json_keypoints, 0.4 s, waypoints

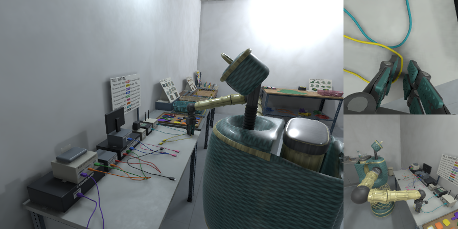R 649 -573 824, -1 0 -100, -35 -94 1, 22. Base. Camera -106 699 1474, 58 -76 -31, -79 -61 2
{"arm": {"points": [650.2, -573.0, 944.2, 656.3, -553.6, 824.0, 641.7, -593.3, 824.3]}, "base": [0.0, 0.0, 0.000]}

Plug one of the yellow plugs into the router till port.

{"arm": {"points": [656.4, -554.7, 966.7, 663.6, -533.8, 846.6, 647.9, -576.4, 846.8]}}
